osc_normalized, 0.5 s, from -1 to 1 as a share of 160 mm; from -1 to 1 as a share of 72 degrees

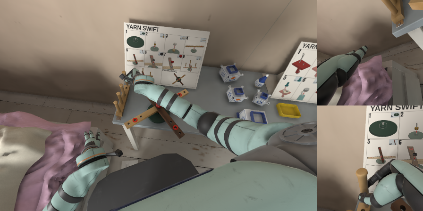R 607 -42 111, 43 58 -69, 80 -59 0, 6, tips 12 24 104, 14 49 106, 5 37 58. L 313 164 52, -4 13 -99, -96 -27 1, 25, tips 47 -87 63, 23 -121 81, 4 -129 85. Base. Camera 112 -16 670, 45 -20 -87, -33 -94 4

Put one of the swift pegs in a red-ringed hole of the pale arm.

[-0.293, -0.437, 0.426, 0.003, -0.001, -0.058, 1.00, 0.000, 0.000, 0.000, 0.000, 0.000, 0.000, 0.000, 0.000, 0.000, 0.000, 0.000, 0.000, 0.000, 0.000, 0.000, 0.40, 0.000, 0.000, 0.000, 0.000, 0.000, 0.000, 0.000, 0.000, 0.000, 0.000, 0.000, 0.000]
